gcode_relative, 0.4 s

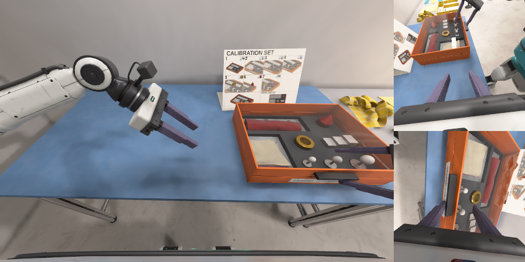R 337 -453 105, 57 -1 -82, 82 -2 57, 84. L 404 11 178, -1 -71 -71, -100 2 0, 59. Base. Head 0 48. Camera 148 0 477, 67 0 -74, 0 -100 0

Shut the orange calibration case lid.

T1 G91 G1 X-2.6 Y0.0 Z-4.2 A0.0 B-0.2 C0.1 S88.7
